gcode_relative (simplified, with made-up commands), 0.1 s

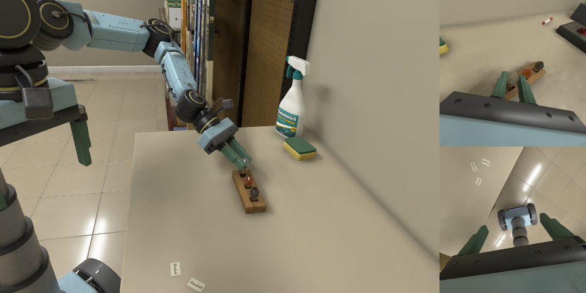R 416 -21 242, 0 0 -100, 0 -100 0, 110. L 490 425 65, 85 0 -52, 1 -100 0, 24. Camera 794 -171 492, -47 73 -50, 83 56 4

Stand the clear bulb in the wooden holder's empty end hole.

T2 G91 G1 X0.3 Y0.1 Z-1.9 A0.0 B0.0 C0.0 S20.6
